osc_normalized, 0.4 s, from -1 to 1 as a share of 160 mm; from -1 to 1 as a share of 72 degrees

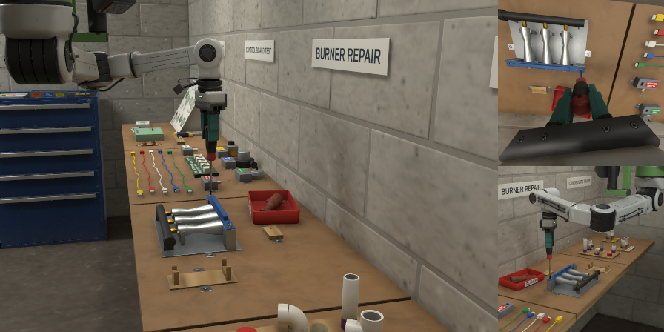R 723 239 235, 0 0 -100, -27 96 0, 31. Base. Camera 476 -1125 481, 25 94 -23, 97 -25 1

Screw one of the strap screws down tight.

[-0.007, 0.002, -0.001, 0.005, 0.000, -0.708, 0.99, 0.000, 0.000, 0.000]
